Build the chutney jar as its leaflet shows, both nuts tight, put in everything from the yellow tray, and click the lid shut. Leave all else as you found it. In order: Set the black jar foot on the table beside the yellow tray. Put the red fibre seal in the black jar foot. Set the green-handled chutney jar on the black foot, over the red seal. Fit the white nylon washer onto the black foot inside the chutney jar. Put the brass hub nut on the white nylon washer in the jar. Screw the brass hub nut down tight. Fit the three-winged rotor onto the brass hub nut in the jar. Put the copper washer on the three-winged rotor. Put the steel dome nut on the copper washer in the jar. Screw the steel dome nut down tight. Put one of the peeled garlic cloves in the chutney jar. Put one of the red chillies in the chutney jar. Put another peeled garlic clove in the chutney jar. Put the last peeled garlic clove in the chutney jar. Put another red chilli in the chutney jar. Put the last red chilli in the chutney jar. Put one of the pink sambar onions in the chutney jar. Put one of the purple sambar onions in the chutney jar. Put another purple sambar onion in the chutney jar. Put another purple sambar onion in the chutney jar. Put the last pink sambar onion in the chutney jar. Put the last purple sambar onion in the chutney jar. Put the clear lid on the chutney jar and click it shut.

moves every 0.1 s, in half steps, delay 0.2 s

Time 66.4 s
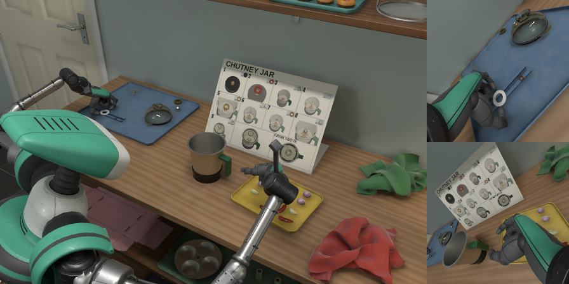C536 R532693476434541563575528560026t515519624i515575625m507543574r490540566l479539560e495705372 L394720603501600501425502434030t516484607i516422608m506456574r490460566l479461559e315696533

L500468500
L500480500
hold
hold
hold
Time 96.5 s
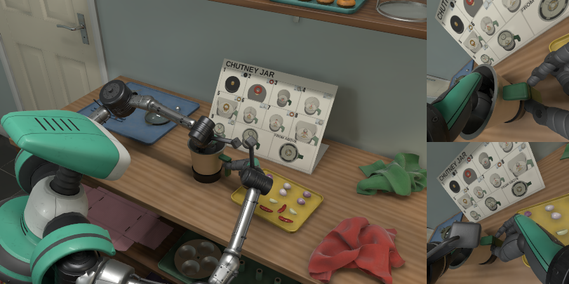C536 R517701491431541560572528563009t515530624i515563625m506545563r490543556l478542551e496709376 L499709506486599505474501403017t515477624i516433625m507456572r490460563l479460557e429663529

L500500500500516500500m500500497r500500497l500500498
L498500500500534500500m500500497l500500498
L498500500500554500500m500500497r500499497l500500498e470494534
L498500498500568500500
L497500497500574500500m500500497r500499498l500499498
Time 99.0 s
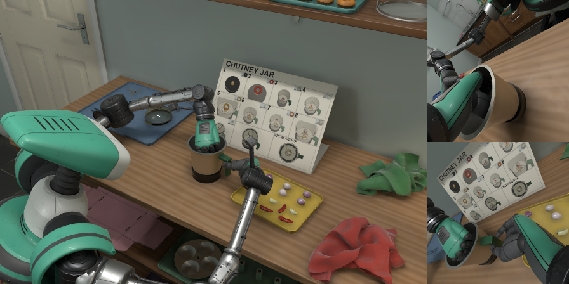C536 R517701491431541560572528563009t515530624i515563625m506545563r490543556l478542551e496709376 L499709506516599497515501599017t515476624i515432625m507455563r490457556l478458551e423688549

L498494500t500501500i500499500
Lt500501500i499499500
Rt501512497i502488496 Lt500501500i500498500
Lt500502500i500498500
Lt500503500i500497500
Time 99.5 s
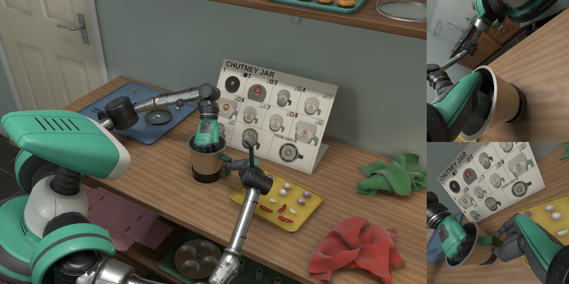C536 R517701491431541560572528563009t515530624i515563625m506545563r490543556l478542551e496709376 L499708506516599495526501597020t515478624i515430625m507455563r490457556l478458551e425688547

Lt500502500m500500501r500500501l500500501
Lm500501505r500501504l500502504
Lm500501506r500503505l500501503
L500500500m500500506r500502506l501502505
L500500500500498500500m499500506r500501503l501500503
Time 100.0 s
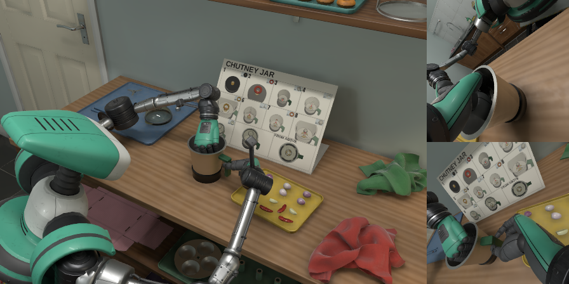C536 R517701491431540560572528563009t515530624i515563625m506545563r490543556l478542551e496709376 L499708506515599495526501597023t514480624i515427625m507456566r490458558l478459553e425688547

L498494500500482500500m499500505r500500502l500499503
L498490498500460500500r500500502l500500502
L498490498500436500500e447490537
L500496498500416500500r500500502e436484541
L498500498500408500500r500500502l501500501
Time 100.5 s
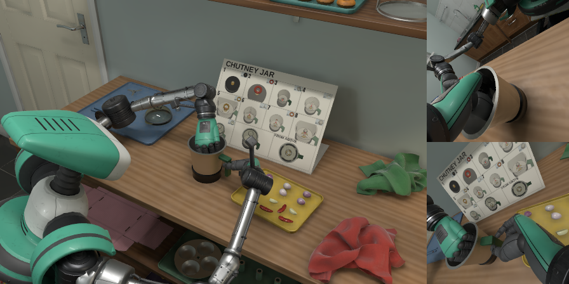C536 R517701491431540560572528563009t515530624i515563625m506545563r490543556l478542551e496709376 L499707506516599499505501600024t514480624i515427625m506456573r490460564l478460558e422688549

L498500498500408498500
L500500498500408498500l500501501e453468516
L502500498500406500500m500500501l500501501
L502500498500406500500
L502496498502408498500e500450482
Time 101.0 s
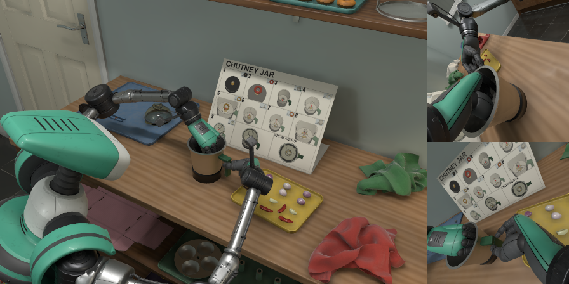C536 R517701491431540560572528563009t515530624i515563625m506545563r490543556l478542551e496709376 L499707506510599512422500563024t514480624i515427625m506456574r490460566l478461560e406680557

L500498498502408498500
L502498498502406498500e527448463
L504502501502406500500
L503500503502406500500e547454443
L502500502502406500500
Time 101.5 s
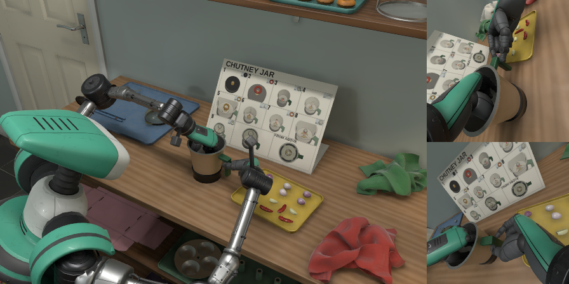C536 R517701491431541560572528563009t515530624i515563625m506545563r490543556l478542551e496709376 L499707506499599515401501489024t514480624i515427625m506457574r490460566l478461560e408670552

L502498502504406501500
L502500502503408503500e559480429
L500504502503410503500t500497500i500503500
L500506502502426500500t500495500i500505500
L498508500502446500500t500498500i500505500
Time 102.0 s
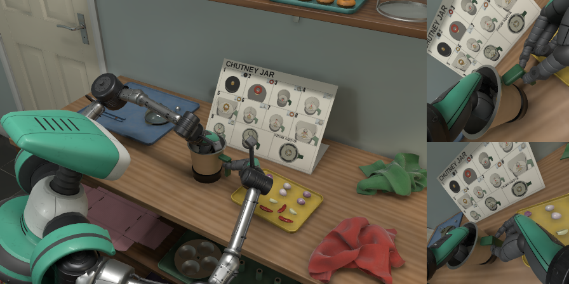C536 R517701491431540560572528563009t515530624i515563625m506545563r490543556l478542551e496709376 L499708507487599508451501413023t514480624i515427625m506457574r490460566l478461560e425661533

L498506502502472502500t501498500i500502500
L500502500502492502500t501495499i501504499m500500499r500500499l500500499
Lt501490498i501509498m500500497r500500497l501500497
L500500500500500500500t501487497i501511497
L500500500500502500500m500500497r500500497l501499497
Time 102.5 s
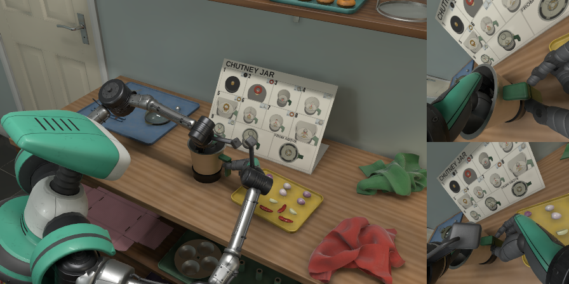C536 R517701491431541560572528563009t515530624i515563625m506545563r490543556l478542551e496709376 L499709506485599505474501403018t514477624i516431625m506457573r490460565l478461559e429662528

L500500500500516500500t501487497i501512497m500500497r500500497l501499497e488492508
L498500500500534500500m500500497
Rt503513497 L498500498500552500500i502512497m500500497r500500497l500500498
L498500498498568500500m500500497l500500498
L498500498498574500500m500500497r500499497l500500498e456504552
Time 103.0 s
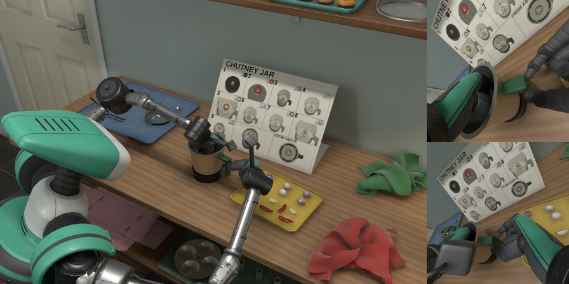C536 R517701491431540560572528563009t515529624i515563625m506545563r490543556l478542551e496709376 L499709506487599508452501412016t515476624i515432625m506456568r490460560l479460554e425662532

L497498497500576500500
L497500497500576500500m500499497l500499498
L497500497498576500500e454526553
L497498497498576500500r500499499
L497498497498576500500
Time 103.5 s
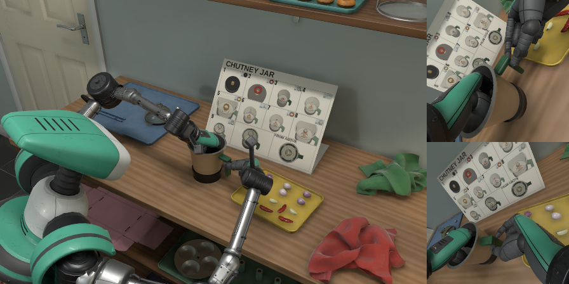C536 R517701491431540560572528563009t515530624i515563625m506545563r490543556l478542551e496709376 L499709506495599516406501465017t515476624i515432625m506456563r490459557l478459551e413665546

L498498500498576500500e463534539
L496498499498576500500t500488498r499499499l500499500
L496498499498574500500
L498498502498574500500
L498498502500576500500
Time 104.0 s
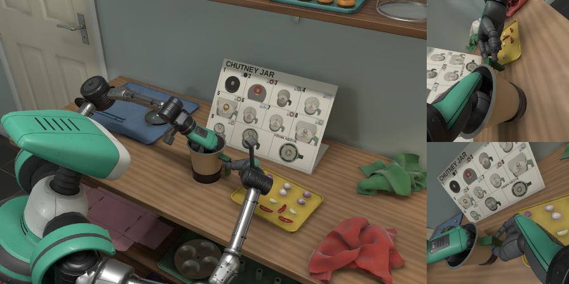C536 R517701491431540560572528563009t515530624i515563625m506545563r490543556l478542551e496709376 L499709506505599515404501528017t515476624i515432625m506455563r490458556l478459551e406673555

L498498502500578500500e513534505
L498498502500576500500
L498498502498576500500
L498498502498576500500e540520484
L498496502500576500500
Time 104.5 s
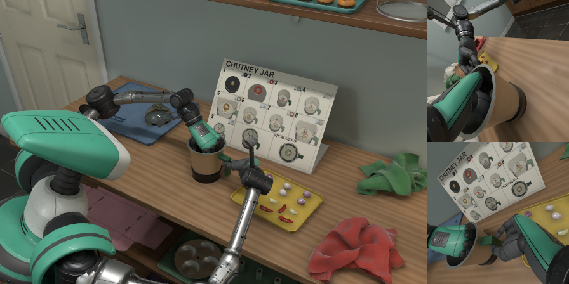C536 R517701491431541560572528563009t515530624i516563625m506545563r490543556l478542551e496709376 L499709506514599507451501587017t515476624i515432625m506455563r490458556l478458551e409685557

L498496502500576500500
L498498500500574500500
L500498500500560500500e547498465
L500496500500544500500t499491498i501510498r500499500
L498494502500524500500t500497499i501503499
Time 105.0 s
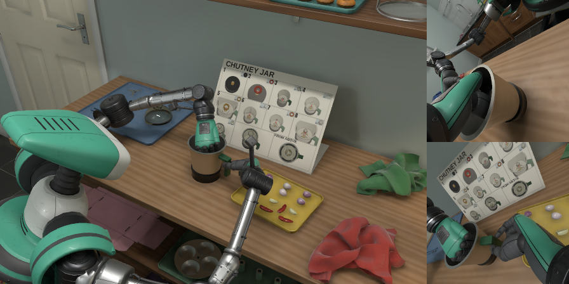C536 R517701491431540560572528563009t516530624i516563625m506545563r490543556l478542551e496709376 L499709506516599496515501599017t515476624i515432625m506455563r490458556l478458551e422688549

L498494500t500501500i500499500r500501500
Lt500501500i500498500r500501500
Lt500501500i500498500
Lt500502500i500498500
Lt500503500i500498500
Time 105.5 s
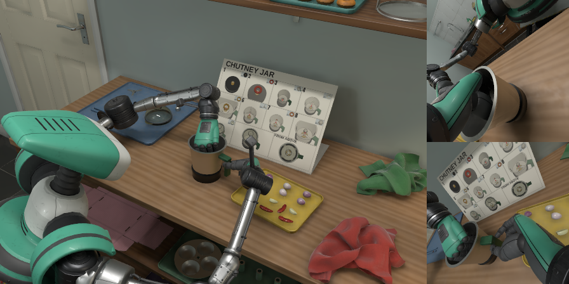C536 R517701491431541560572528563009t516530624i515563625m506545563r490543556l478542551e496709376 L499708506515599495526501597020t515478625i515430625m506455563r490458556l478458551e425687547

Lt500502500
L498500498i500499500m500501505r500500503l501502502
Rt501513496i502489497 L498502498i500499500m500500506r500501504l500501503
Lm500500506l500502505
L500498500500498500500m500500505
L500492498500480500500r500500502l501501503
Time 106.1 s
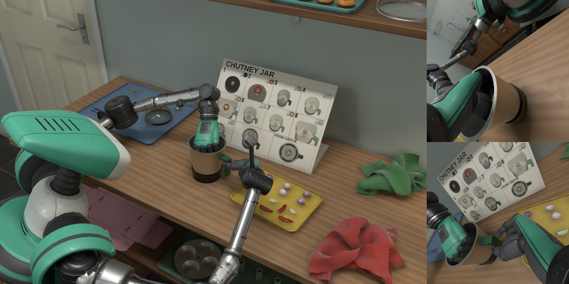C536 R517701491431540560572528563009t515530624i516563625m506545563r490543556l478542551e496709376 L499708506515599495526501597024t515480625i515427625m506456569r490459560l478460554e425687547

L500490498502460498500
L498492500502436498500t500499500m500500502r500500502l501500502e447490537
L498496498500418500500r500500502e436488541
L498498498500408500500m500500502r500500502l500500502
L500500498500406500500r500500502e441474526
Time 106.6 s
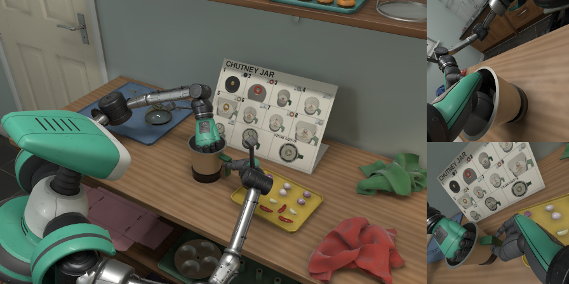C536 R517701491431541560572528563009t515530624i516564625m506545563r490543556l478542551e496709376 L499707506516599503481500598023t515480625i515427625m506456573r490459563l479461558e415685554

L501500496500408498500r500500502
L501498496500408498500
L502498498500406498500e483456492
L502500498500406498500
L502500498502408498500e513446470
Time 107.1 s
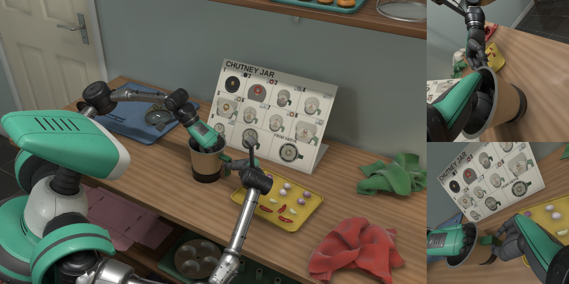C536 R517701491431540560572528563009t515530624i516564625m506545563r490543556l478542551e496709376 L499707506508599513412500548023t515479625i515427625m506457574r490459565l478461559e405676557

L502498500502408500500
L502498502502406500500
L503500503502406500500e547456443
L503498503504406501500
L502498500504406501500e554466430
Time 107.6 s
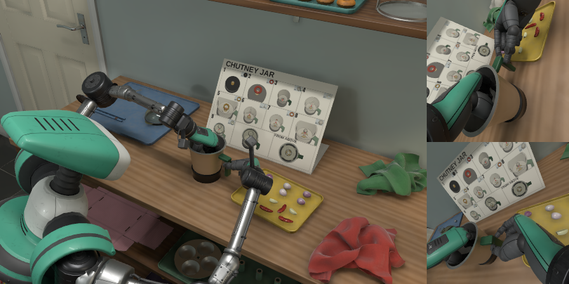C536 R517701491431541560572528563009t515530624i516564625m506545563r490543556l478542551e496709376 L499707506495599514407501464023t515479625i515427625m506457574r490459565l478461559e412664546

L500500502504406501500
L500502502504410501500t500497500i500502500
L500508502502426502500t500495500i500504500e547502445
L500508500502448502500t500498500i500504500e531502460
L500504500502472500500t500501500i500505500
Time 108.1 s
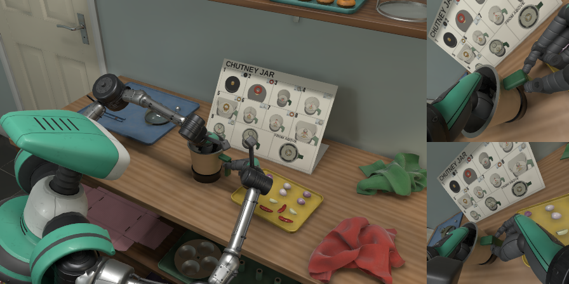C536 R517701491431540560572528563009t515530624i516564625m506545563r490543556l478542551e496709376 L499708506487599506462500407020t515478625i515428625m506457574r490459565l478461559e426660529

L498502500t501497499i500502499
Lt501491498i501506498m500500498r500500499l501500499
Lt501486497i501510497m500500497r500500497l501500497
L500500500500502500500i501511497m500500497
L500500500500516500500i501511498m500500497r500500497l501500497
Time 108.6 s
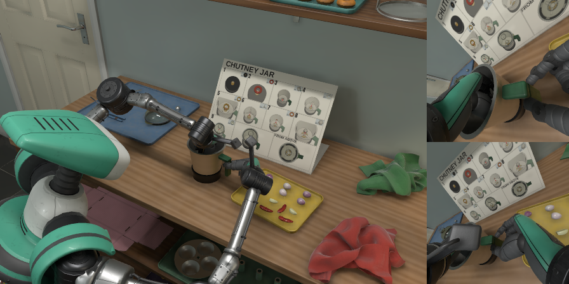C536 R517701491431541560572528563009t515530624i516564625m506545563r490543556l478542551e496709376 L499709506486599505474501403017t515476624i516431625m506456573r490459565l479461559e428660527

L498500500500534500500m500500497r500500497l501500497
L498500500500552500500m500500497
L498500498500568500500m500500497r500500497l500500498e462498545
L498500498500574500500
L498500498500576500500m500500497r500499497l500499498
